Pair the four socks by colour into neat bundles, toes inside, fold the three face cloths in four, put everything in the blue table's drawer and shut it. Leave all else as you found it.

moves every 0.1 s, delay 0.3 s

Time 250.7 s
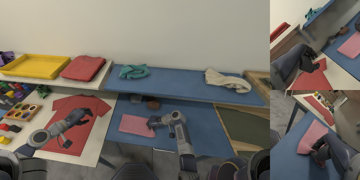C548 R532689322489599502402489519008t515533625i521554627m504557626r487551622l472555610e557637244 L431643320520591538457542420020t515471624i521435626m504435625r487435622l472434609e390592207 E500548

Rt503533487i498481493m500492495
Rt505542479i498476489m501489494
Ri499476489
hold
Ri499475488m500490495
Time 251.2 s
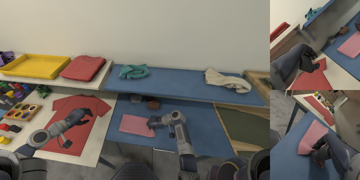C548 R532689322489599502402489519002t514536624i518554626m504554625r487548621l472549610e557637244 L431643320520591538457542420020t515471624i521435626m504435625r487435622l472434609e390592207 E500548

Rt505538479 L501499499
hold
R500500499
R499497499501500499500
R496493500501501497500
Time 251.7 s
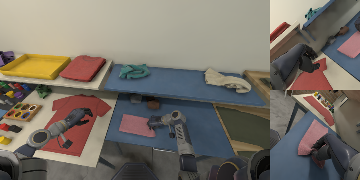C548 R532689322489599502402489519000t515538624i521553626m503552624r487547621l472549610e557637244 L431643320520591538457542420020t515471624i521435626m504435625r487435622l472434609e390592207 E500548

R494488500502501496500i497475488
R491485500503500496500
R488484501503500496500t506536480
R487485502504500495500
R486486502504500495500
